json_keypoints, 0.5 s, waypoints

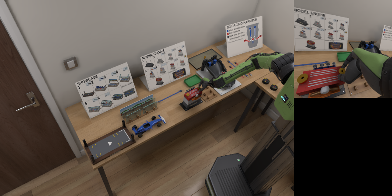R 302 -525 145, 36 -7 -93, -20 -98 0, 8, tips 15 31 124, 16 63 125, 7 44 67, -10 41 59. Base. Camera 924 547 1447, -12 -63 -77, -98 20 0
{"arm": {"points": [258.5, -516.1, 256.5, 304.5, -511.0, 144.9, 298.8, -538.3, 144.8], "thumb": [14.7, 30.5, 123.7], "index": [15.7, 63.1, 125.0], "middle": [6.9, 43.7, 66.6], "ring": [-9.9, 41.0, 58.6]}, "base": [0.0, 0.0, 0.000]}

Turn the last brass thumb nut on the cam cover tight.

{"arm": {"points": [278.8, -483.0, 256.5, 311.0, -517.3, 145.6, 293.8, -527.5, 145.6], "thumb": [17.1, 40.0, 121.3], "index": [16.8, 52.8, 122.0], "middle": [6.9, 44.7, 63.2], "ring": [-9.9, 42.9, 55.6]}, "base": [0.0, -0.1, 0.001]}
